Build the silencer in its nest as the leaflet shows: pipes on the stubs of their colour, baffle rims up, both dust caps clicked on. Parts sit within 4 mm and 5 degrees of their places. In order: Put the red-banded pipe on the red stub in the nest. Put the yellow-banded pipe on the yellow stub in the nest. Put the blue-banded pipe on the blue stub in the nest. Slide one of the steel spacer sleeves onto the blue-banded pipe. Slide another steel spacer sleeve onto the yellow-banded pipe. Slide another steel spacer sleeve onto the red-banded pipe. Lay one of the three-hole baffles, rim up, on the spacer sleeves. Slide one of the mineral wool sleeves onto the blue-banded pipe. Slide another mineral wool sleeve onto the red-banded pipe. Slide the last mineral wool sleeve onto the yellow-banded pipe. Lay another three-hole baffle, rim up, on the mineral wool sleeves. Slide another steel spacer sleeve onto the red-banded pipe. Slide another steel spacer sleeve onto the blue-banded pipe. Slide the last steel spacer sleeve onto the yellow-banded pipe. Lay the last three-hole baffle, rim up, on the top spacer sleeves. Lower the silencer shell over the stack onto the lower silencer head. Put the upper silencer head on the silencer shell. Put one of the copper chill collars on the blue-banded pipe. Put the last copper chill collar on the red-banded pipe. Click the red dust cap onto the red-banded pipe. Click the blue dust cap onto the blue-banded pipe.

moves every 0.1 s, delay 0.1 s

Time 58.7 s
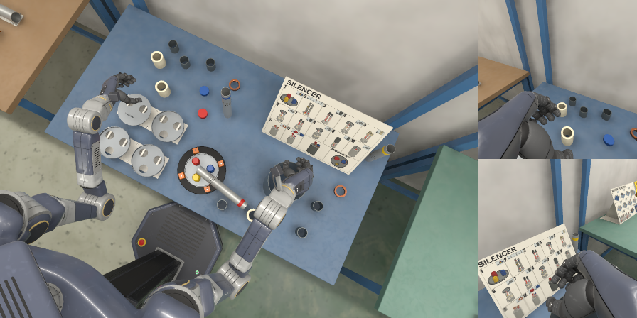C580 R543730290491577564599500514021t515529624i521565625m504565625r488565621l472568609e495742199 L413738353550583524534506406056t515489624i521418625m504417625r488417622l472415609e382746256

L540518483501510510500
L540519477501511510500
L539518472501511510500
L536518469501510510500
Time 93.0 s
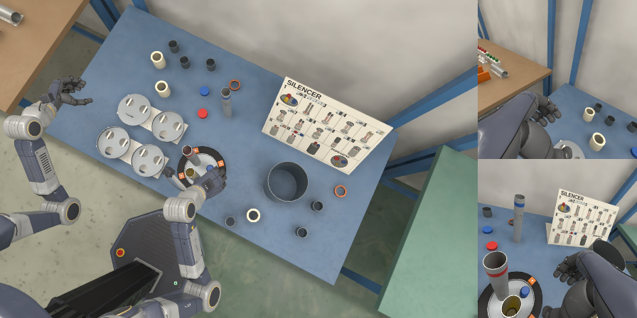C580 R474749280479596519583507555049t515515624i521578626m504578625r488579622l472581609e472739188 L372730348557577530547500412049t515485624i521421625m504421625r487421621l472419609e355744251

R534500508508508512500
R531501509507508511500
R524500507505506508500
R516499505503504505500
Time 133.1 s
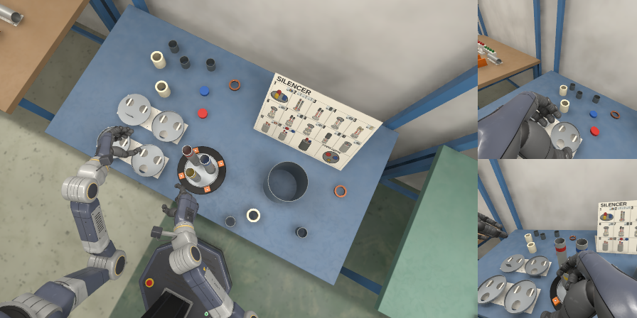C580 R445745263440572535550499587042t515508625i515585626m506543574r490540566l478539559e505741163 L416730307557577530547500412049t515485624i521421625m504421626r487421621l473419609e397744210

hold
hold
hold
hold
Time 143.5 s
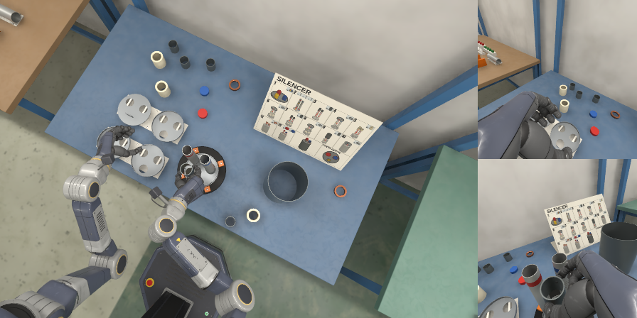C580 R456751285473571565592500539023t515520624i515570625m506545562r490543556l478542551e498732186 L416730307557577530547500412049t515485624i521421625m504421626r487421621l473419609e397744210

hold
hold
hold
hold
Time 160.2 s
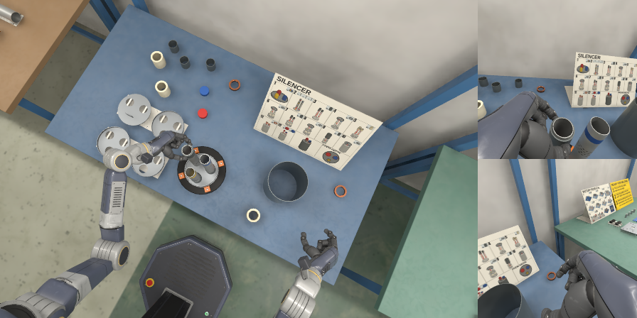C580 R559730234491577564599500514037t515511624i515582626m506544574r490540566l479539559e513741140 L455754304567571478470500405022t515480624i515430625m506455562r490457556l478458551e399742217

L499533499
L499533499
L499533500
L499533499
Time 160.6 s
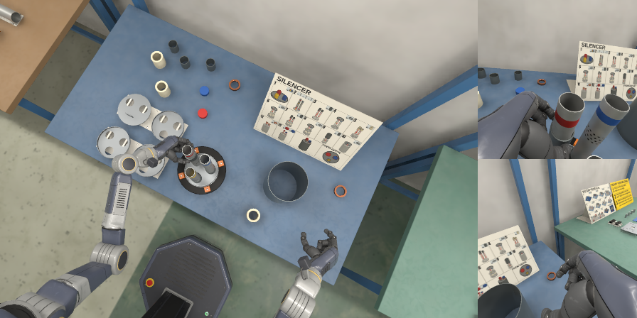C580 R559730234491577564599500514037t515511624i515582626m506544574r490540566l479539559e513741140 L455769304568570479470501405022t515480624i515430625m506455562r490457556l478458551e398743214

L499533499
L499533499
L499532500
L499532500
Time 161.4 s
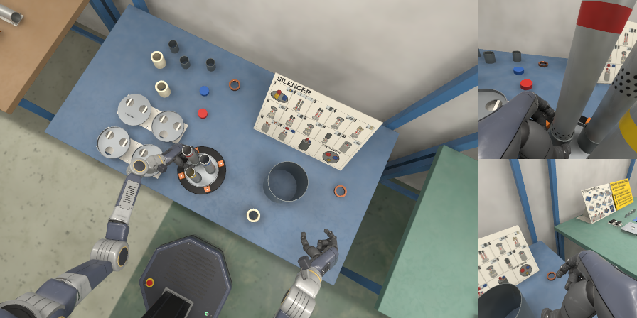C580 R559730234491577564599500514037t515511624i515582626m506544574r490540566l479539559e513741140 L455798304568570479470501405022t515480624i515430625m506455562r490457556l478458551e399742217

L499505499t501483496
hold
hold
hold
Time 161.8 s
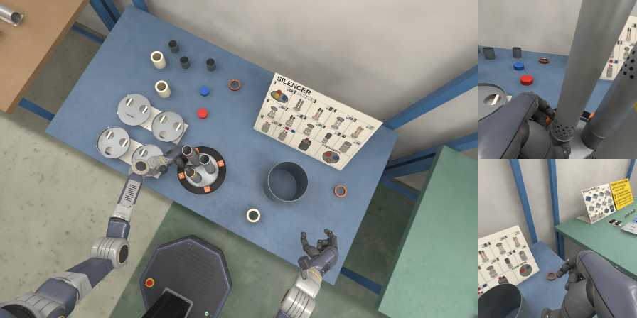C580 R559730234491577564599500514037t515511624i515582626m506544574r490540566l479539559e513741140 L455802304568570479470501404022t514480624i515430625m506455562r490457556l478458551e399741218

Lt500491499i501508499
Lt501500500i500501500
Lt500502500i500499500
Lt500503500i500498500
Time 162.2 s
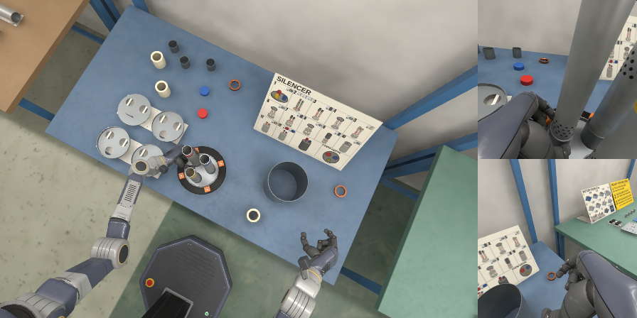C580 R559730234491577564599500514037t515511624i515582626m506544574r490540566l479539559e513741140 L455802304568570479470501404024t514481624i514429625m506455562r490457556l478458551e399741218

Lt500503500i500497500
Lt500507500i500491500m500501503r500501502l500501501
Lt501505500m500501506r500503503l501503503
Li501494500r500501505l500501504
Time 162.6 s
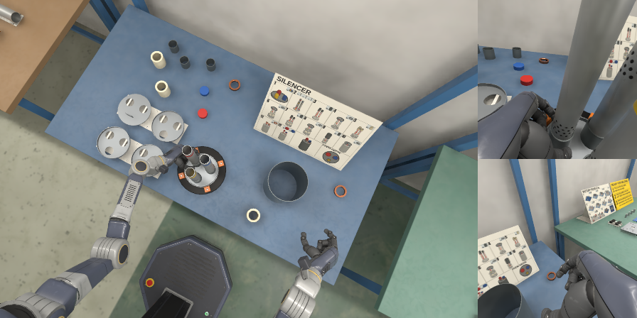C580 R559730234491577564599500514037t515511624i515582626m506544574r490540566l479539559e513741140 L455802304568570479470501404032t514486624i514422625m506456564r490458557l478459551e399741218

Lm500500506r500501504l500501503
Lm500500506l501501506
Lr500500502
Lm500500503r500500502
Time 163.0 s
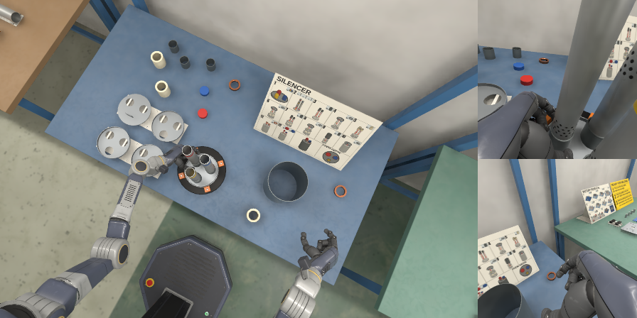C580 R559730234491577564599500514037t515511624i515582626m506544574r490540566l479539559e513741140 L455802304568570479470501404036t515488624i515418625m506456572r490459561l479461557e399741218

Lr500500502
Lr500500502
Lr500500502
R493501502500499500500t500492500i500509500 L493496501t500508500i500492500r500500502
R483504508500497499500t500490500i500511500 L482490505t500511500i500489500
R472507515500494499500 L474482507t500509500
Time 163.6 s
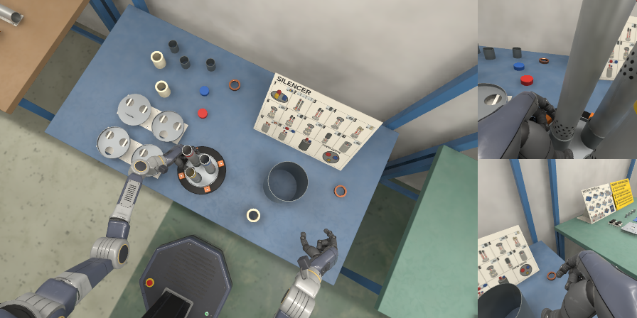C580 R558730234490577563599500515039t515510624i515584626m506544574r490540566l479539559e513741140 L454801304568570479470501404038t515490624i515416625m506456574r490459565l479461559e399741218

R462509521499492499500e496502506 L470474508
R458510523498491499500e498502507 L469466507500501501500
R457511523499491499500e497501508 L471460505500502502500
R457511522499491499500 L469460503501502503500
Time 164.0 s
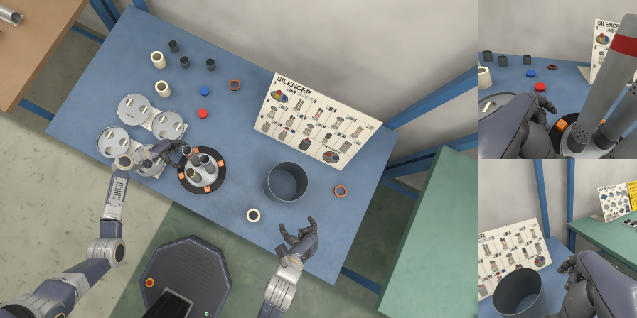C580 R543735243485578561597499526052t515501624i515592626m506544574r490540566l479539559e510742143 L441790308568571479470501405052t515499624i515408625m506456574r490459566l479461559e395742218

R456511521499491499500 L463465502502503504500
R454511519499491499500 L460470501502504505500
R454511516499491499500e499500509 L460472502502505505500
R454511515499491499500e501499509 L466477502501504505500
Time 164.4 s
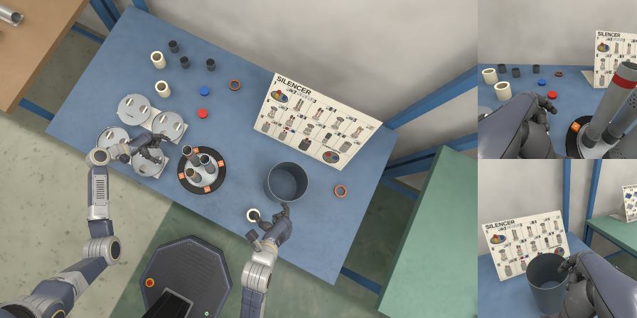C580 R523740253478579557592498539052t515501624i515592626m506544574r490540566l479539559e508743147 L425775309562575479467501406052t515499624i515408625m506456574r490459566l479461559e392742219

R454511515499491499500e501498512 L475482501501503504500
R455511514499491499500e502497514 L485489499
R457510513499492499500 L494495499
R464508511499493499500
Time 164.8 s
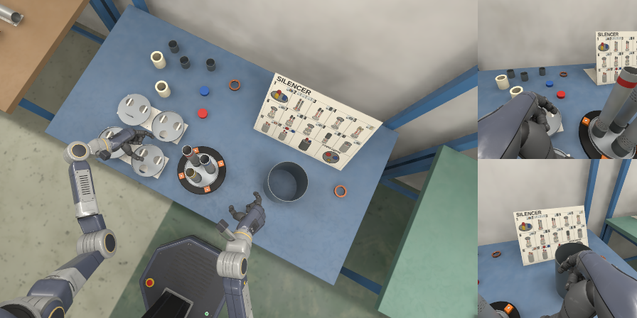C580 R502745260472581552586497551052t515501624i515592626m506544574r490540566l479539559e508742151 L413767310557579477462501407052t515499624i515408625m506456574r490459566l479461559e389740223

R473506508499495500500
R484503504500497500500
R494501501
hold
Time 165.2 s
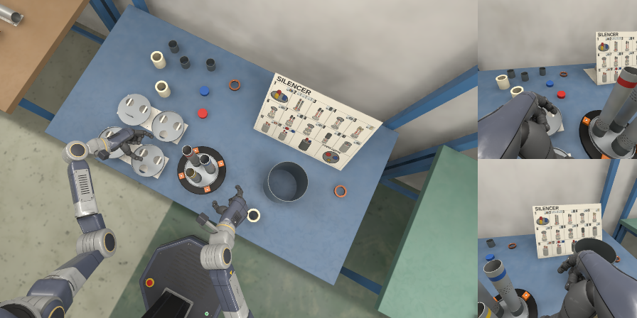C580 R489748264469582548582497558052t515501624i515592626m506544574r490540566l479539559e508741156 L413767310557579477462501407052t515499624i515408625m506456574r490459566l479461559e389740224

hold
hold
hold
R500499498
R501499497 L501499498
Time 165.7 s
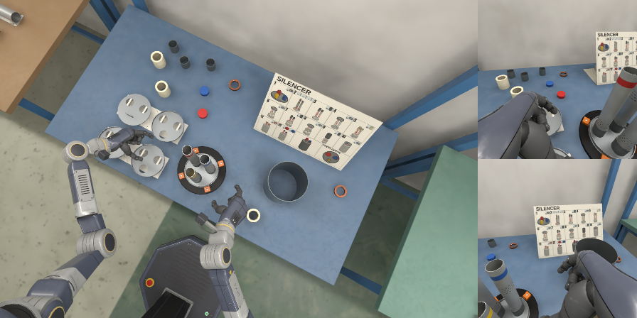C580 R489748264468582548582497558052t515501624i515592626m506544574r490540566l479539559e508741156 L413767310557579477462501407052t515499624i515408625m506456574r490459566l479461559e389740224

hold
hold
hold
R500502499 L500501499
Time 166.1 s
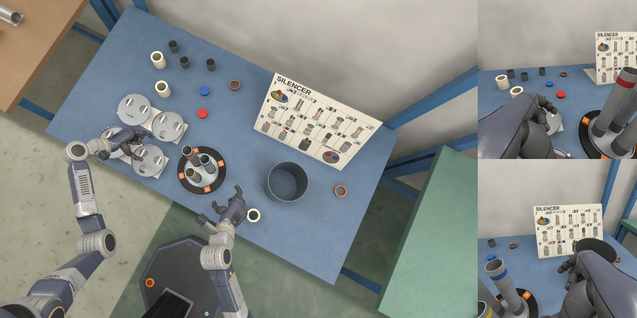C580 R489748264468582548581497558052t515501624i515592626m506544574r490540566l479539559e508742156 L413767310557579477462501407052t515499624i515408625m506456574r490459566l479461559e389740223

R500507499e503505502 L500506499e502506502
R500514499e504513503 L500513499e502514502
R501520499e502519501 L500520499e500519501
R500524499e498521498 L500524499e500520500
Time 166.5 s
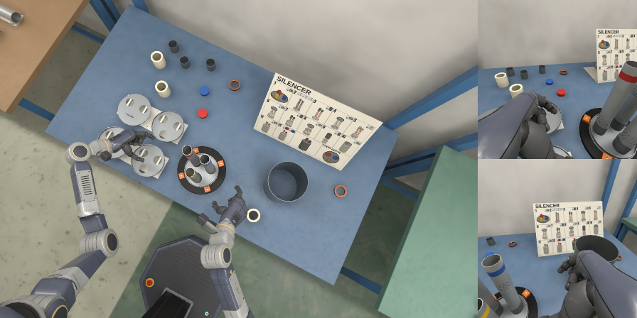C580 R489753264468582548582497558052t515501624i515592626m506544574r490540566l479539559e509745156 L413772310557579477462501407052t515499624i515408625m506456574r490459566l479461559e389743224

R500524499e498521498 L500524499e500520500
R500520498e500520500 L500520499e500520501
R500518498e501520502 L500518499e500520501
R500519499e501520502 L500519499e500520501
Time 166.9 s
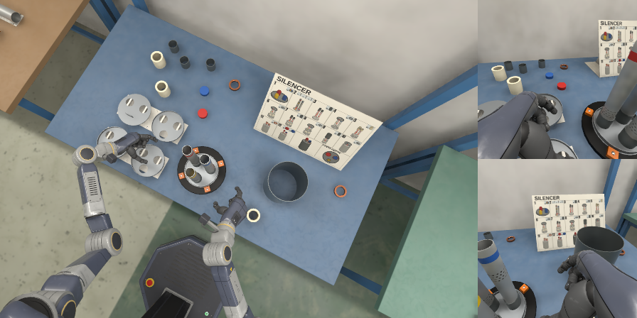C580 R490763264468582548582497558052t515501624i515592626m506544574r490540566l479539559e508754155 L413782310557579477462501407052t515499624i515408625m506456574r490459566l479461559e389752223

R500520499e501520501 L500520499e500520501
R500519499e501520501 L500519499e500520501
R500519499e501520501 L500518499e500520501
R500518499e502519502 L500517499e500520501
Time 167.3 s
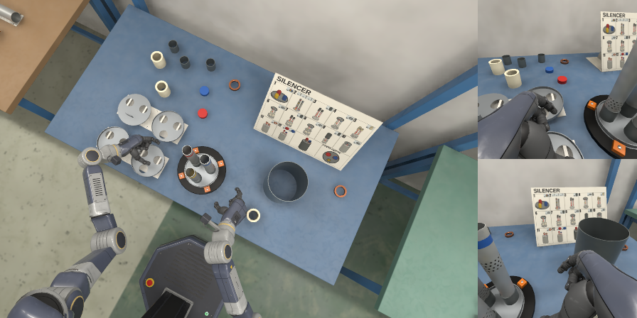C580 R490773264468582548582497558052t515501624i515592626m506544574r490540566l479539559e508763155 L413791310557579477462501407052t515499624i515408625m506456574r490459566l479461559e389761223

R500514498e504518504 L500513499e500519501
R500506498e503510504 L500506499e500512501
R500501499e501502502
Re500499501
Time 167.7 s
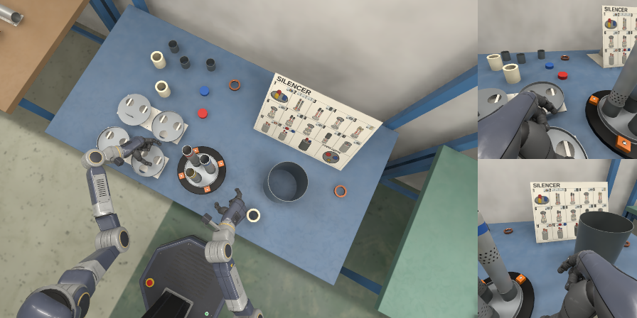C580 R490777264468582548581497558052t515501624i515592626m506544574r490540566l479539559e509771156 L413796310557579477462501407052t515499624i515408625m506456574r490459566l479461559e389769224

hold
hold
R494489502499498500500 L490499500501501502500
R486477506499497500500 L479498501502502504500
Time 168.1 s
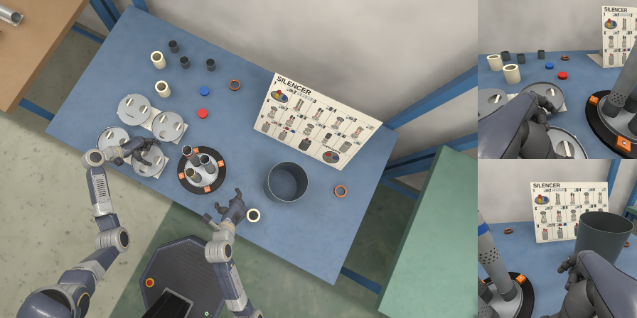C580 R489777264468582548581498558052t515501624i515592626m506544574r490540566l479539559e509770156 L413796310557579477462501407052t515499624i515408625m506456574r490459566l479461559e389769224

R480467509499496500500 L469498503502503504500
R476462510499495500500 L463499504502504505500
R474459511500495499500 L463498504502504505500
R474458511500495499500e506471544 L467497503502504505500
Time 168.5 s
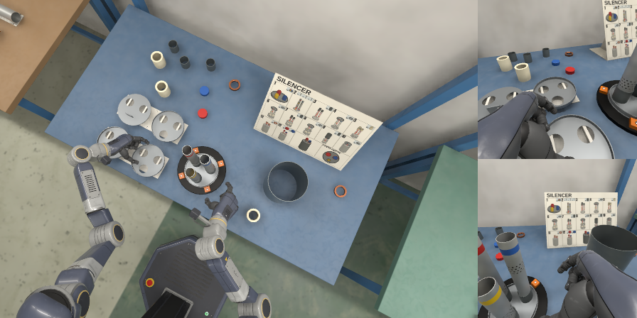C580 R480762268466583544577498563052t515501624i515592626m506544574r490540566l479539559e514764170 L398796312550584477457501409052t515499624i515408625m506456574r490459566l479461559e385767228

R474458511499495500500 L474498501501503504500
R473460511499494500500 L482498500501502503500
R468469513499493499500 L491499500
R463479516499492499500
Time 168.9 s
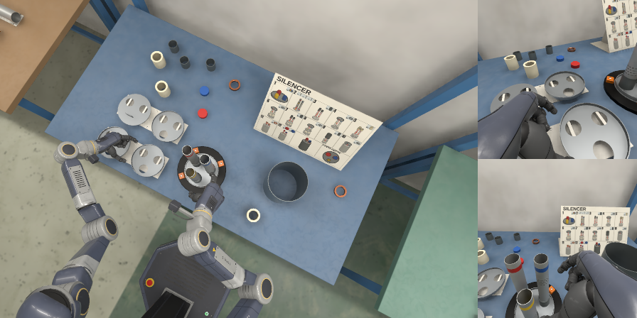C580 R467744274463584540572498570052t515501624i515592626m506544574r490540566l479539559e514751189 L388795313545587477454500411052t515499624i515408625m506456574r490459566l479461559e380763232

R459489519499492499500e482479526
R456497520499491499500e480481523
R456503519499491500500e477485519
R457507519500492500500e476489515
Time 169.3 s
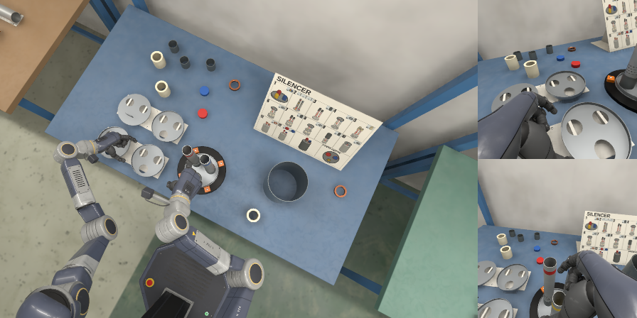C580 R448741283460585533562499579052t515501624i515592626m506544574r490540566l479539559e506741202 L387796313544587477454500411052t515499624i515408625m506456574r490459566l479461559e380763233

R462518517500492499500
R468530514500493499500
R473538512500495500500
R477543510500495500500
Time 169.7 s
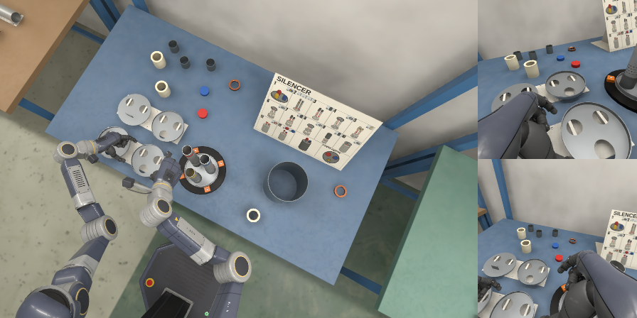C580 R432750291457586527553499585052t515501624i515592626m506544574r490540566l479539559e496738207 L387796313544587477454500411052t515499624i515408625m506456574r490459566l479461559e380763233

R481546507500496500500e489510496
R485548506500497500500
R490549504500498500500
R494550502500499500500
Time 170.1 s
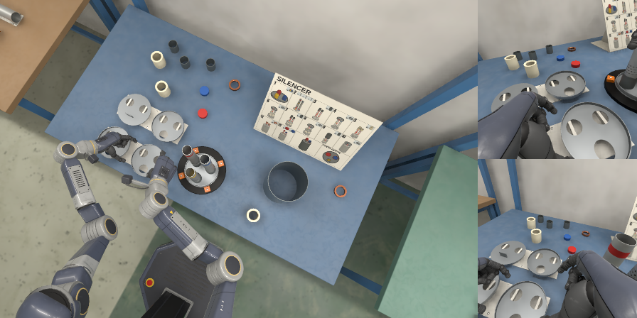C580 R423771295456587523547500588052t515501624i515592626m506544574r490540566l479539559e490743205 L388796313544587477454500411052t515499624i515408625m506456574r490459566l479461559e380763233

R496548500501499500500
R497544500501499500500e493509494
R499535500e494504497
R500524499
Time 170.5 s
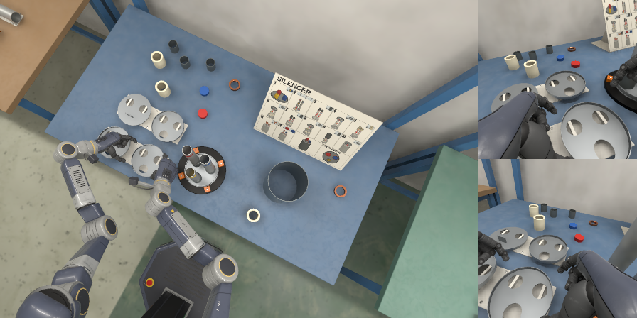C580 R421791296456587523546500589052t515501624i515592626m506544574r490540566l479539559e486748202 L388796313544587477454500411052t515499624i515408625m506456574r490459566l479461559e380763233

R500512498
R500503498500500500500
R501499499
hold
hold
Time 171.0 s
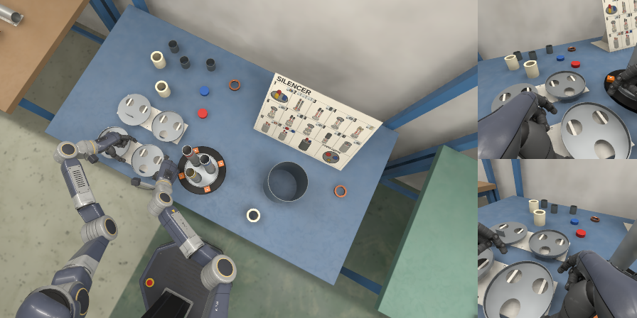C580 R421796296456587523546500589052t515501624i515592626m506544574r490540566l479539559e484749201 L388796313544587477454500411052t515499624i515408625m506456574r490459566l479461559e380763233

hold
R500507499 L501507498
R499516499 L502516498
R499519499 L502519498
R499518499 L501518499
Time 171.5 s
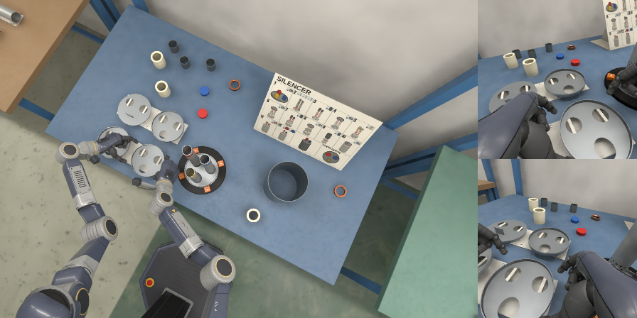C580 R420799296456587523546500589052t515501624i515592626m506544574r490540566l479539559e483749201 L388799313544587477454500411052t515499624i515408625m506456574r490459566l479461559e380764232

R500515499 L501515499
R500511499 L501510498
R499505499 L502505497
R497501500 L504501497
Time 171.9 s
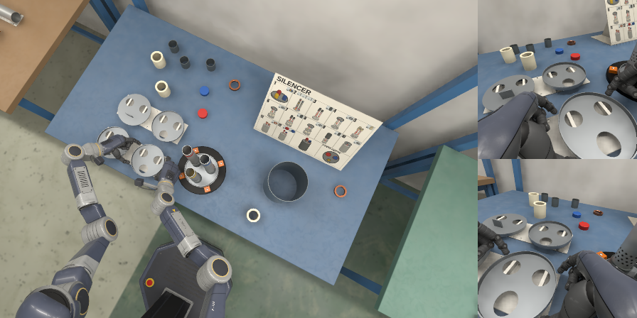C580 R420806296456587523546500589052t515501624i515592626m506544574r490540566l479539559e480750200 L388806313544587477454500411052t515499624i515408625m506456574r490459566l479461559e380764231

R496499501 L505499497
R495499501 L505499496
R495498502 L506499496
R495498502 L506499496
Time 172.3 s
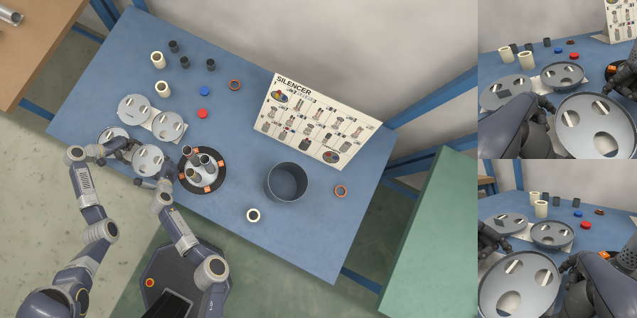C580 R418807297456587523546500589052t515501624i515593625m506544574r490540566l479539559e478749201 L390807312544587477454500411052t515499624i515407625m506456574r490459566l479461559e381765230

L506499496i501501500
R496498500i501498500 Lt503499500
Rt504503501 Lt504499501i502503501
Rt505504501i502497500 Lt505499501i502504501
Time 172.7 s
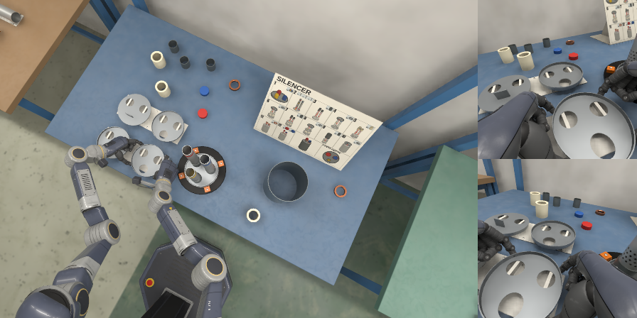C580 R418807298456587523546500589055t511499624i514594625m506544574r490540566l479539559e477748202 L391807311544587478454500411054t512500624i513405625m506456574r490459566l479461559e381766229

Rt506504502 Lt506498501i503504501
Rt507505501i503497501 Li503505501
R496496499t508505501 L504498497t504494501i502508501
R497485499t508506501 L504487496t503487501i502514501m500500497r500500498l500499498
R497471499i503496501 L505474496t503480501i502520501r500500497l500500497
